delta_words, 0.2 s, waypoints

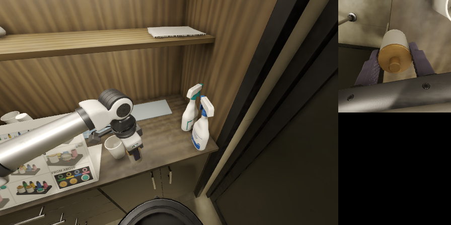R -133 416 248, 0 100 1, -63 -1 78, 48. Base. Camera 649, 0 67 74, 100 0 0

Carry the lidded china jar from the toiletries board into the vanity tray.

R right 0 tipaway 0 close 7 B492501499
